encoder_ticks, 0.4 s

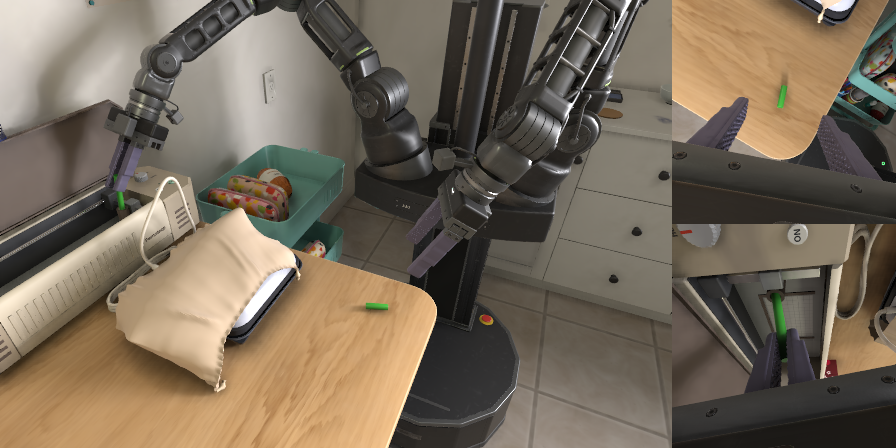R joints -78 -21 -112 99 -27 29 -37, 502 -599 171, 59 -14 -80, -2 98 -19, 9. L joints -71 17 -59 130 36 35 93, 423 11 145, 17 -47 -87, -94 -33 0, 80. Torso joints 529. Camera 1019 138 620, -74 -35 -57, -43 91 0
1160,1809,768,3171,1736,2374,1632,9,1244,2238,1382,3524,2461,2446,3107,80,529

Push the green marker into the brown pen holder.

1142,1707,778,3069,1765,2485,1597,0,1245,2238,1382,3524,2461,2446,3107,80,529
